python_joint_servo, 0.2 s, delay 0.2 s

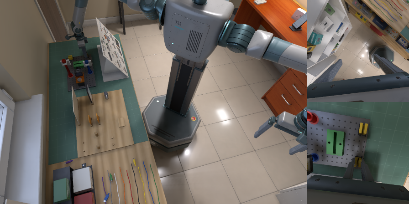R joints 55 98 -123 82 -62 25 10, 145 -783 797, 0 0 -100, -71 -70 0, 23. L joints 146 83 -130 113 101 -102 29, 433 531 1218, 0 0 -100, 0 -100 0, 128. Torso joints 835. Base. Camera 930 214 1928, -49 -23 -84, -48 87 5
right.servo_j([0.956, 1.708, -2.149, 1.437, -1.078, 0.437, 0.174])
right.gripper.move(0.023)
left.servo_j([2.541, 1.456, -2.263, 1.975, 1.771, -1.784, 0.503])
left.gripper.move(0.128)
torso.move(0.835)
base.move(0.000, 0.000, 0.000)

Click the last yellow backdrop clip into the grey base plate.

right.servo_j([0.954, 1.709, -2.145, 1.439, -1.084, 0.439, 0.179])
right.gripper.move(0.044)
left.servo_j([2.540, 1.457, -2.264, 1.975, 1.770, -1.783, 0.504])
